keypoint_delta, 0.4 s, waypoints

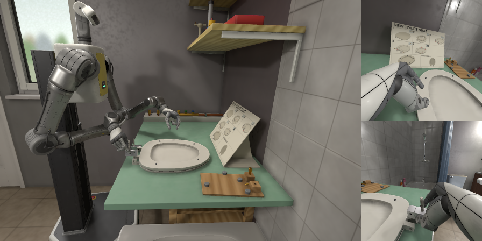R -255 436 852, 60 78 -20, 1 -26 -97, 5, tips 16 36 133, 17 66 135, 7 49 68, -11 47 60. L -39 387 1097, 4 71 -71, -100 0 -6, 16, tips 15 -28 135, 16 -73 136, 7 -47 80, -11 -43 72. Base. Camera 1281, 1 30 95, 100 -2 0

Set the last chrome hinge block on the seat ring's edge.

R497504501499500495499502504t505538481i508463479m500500500r500499500 L500500500505500500496500499t500500500i500500500m500500500r500499499 B500500500
